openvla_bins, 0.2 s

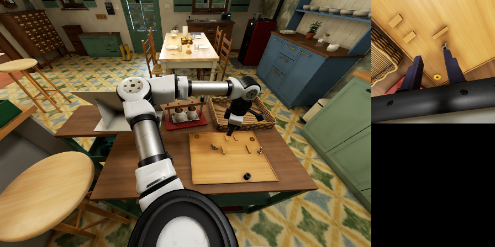R 210 32 589, 0 68 73, -35 68 -64, 35. Base. Camera 609, 0 -68 -73

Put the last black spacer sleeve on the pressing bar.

144 165 116 128 115 114 82 128 128 128
